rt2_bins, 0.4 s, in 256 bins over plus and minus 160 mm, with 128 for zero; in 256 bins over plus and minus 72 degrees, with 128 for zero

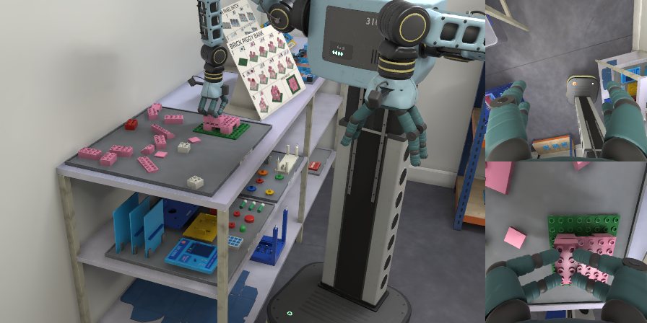R 80 -503 60, -1 -3 -100, -97 -23 1, 14, tips 19 -15 109, 19 15 109, -19 14 109, -19 -14 109. L 505 236 328, 0 0 -100, 0 -100 0, 112, tips 19 66 131, 19 -66 131, -19 -66 131, -19 66 131. Base. Camera 1358 523 728, -73 -51 -45, -58 81 2

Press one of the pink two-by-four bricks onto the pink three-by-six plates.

0 128 128 118 127 128 128 255 128 128 128 128 128 128 128 128 128 128 128 128 128 129 128 128 128 128 0 128 128 128 128 128 128 128 128 128 128 128 128 128 128 128
